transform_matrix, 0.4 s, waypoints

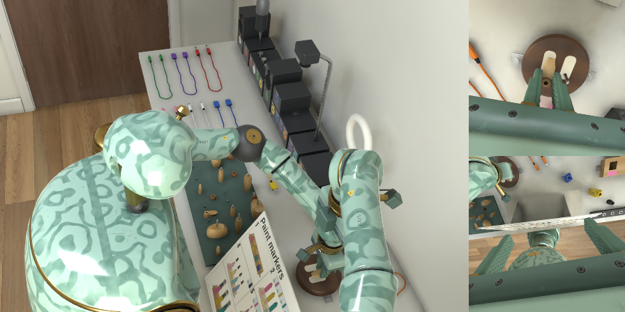R 411 -131 455, 0 0 -100, 0 -100 0, 110. L 529 27 62, 0 1 -100, 7 100 1, 16. Base. Camera 1 -618 1322, 26 64 -72, 94 -33 4
right matrix: 1.000 0.001 -0.004 0.411 0.001 -1.000 -0.001 -0.131 -0.004 0.001 -1.000 0.455; gripper: 0.110
left matrix: -0.998 0.066 0.001 0.529 0.066 0.998 0.008 0.027 0.000 0.008 -1.000 0.062; gripper: 0.016
base: 0.000 0.000 0.000

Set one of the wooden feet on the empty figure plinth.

left matrix: -0.998 0.066 0.003 0.529 0.066 0.998 0.007 0.027 -0.002 0.007 -1.000 0.038; gripper: 0.000
